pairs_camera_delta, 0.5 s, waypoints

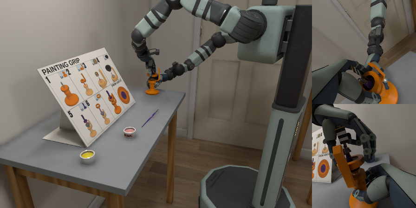R -19 -102 1287, -35 71 -61, -93 -19 31, 25, tips 13 21 105, 19 59 105, 3 57 105, -10 56 102. L -21 -167 1259, 17 92 37, -20 40 -90, 59, tips 13 -3 105, 20 -73 105, 5 -75 105, -8 -35 48. Base. Camera 1258, 0 -92 -40

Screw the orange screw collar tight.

R: position x=+1 y=+4 z=+1 rotation rx=-0.1 ry=+0.2 rz=-0.4 grip=-15 thumb thumb_x=+0 thumb_y=+13 thumb_z=-3 index index_x=-1 index_y=-9 index_z=-2 middle middle_x=+1 middle_y=-3 middle_z=+0 ring ring_x=-1 ring_y=+0 ring_z=+0 | L: position x=-1 y=+2 z=-1 rotation rx=-1.2 ry=-58.0 rz=-25.0 grip=+1 thumb thumb_x=-1 thumb_y=+0 thumb_z=+0 index index_x=+0 index_y=-2 index_z=+0 middle middle_x=+0 middle_y=+0 middle_z=+0 ring ring_x=+0 ring_y=+1 ring_z=+6 | base forward=+0 left=+0 turn_left=+0.0
